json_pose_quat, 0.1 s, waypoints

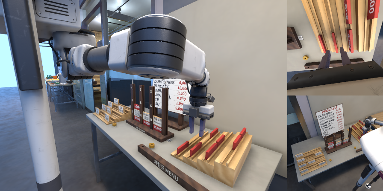R 628 -241 131, 0 0 -100, 13 -99 0, 31. Base. Camera 131 -537 391, 59 79 -18, 80 -60 -1
{"arm": {"position": [0.628, -0.241, 0.131], "rotation": [0.001, 0.998, 0.066, 0.000], "gripper": 0.031}, "base": [0.000, 0.000, 0.000]}

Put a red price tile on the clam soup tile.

{"arm": {"position": [0.630, -0.244, 0.103], "rotation": [0.004, 0.998, 0.062, 0.002]}, "base": [0.001, 0.000, 0.000]}
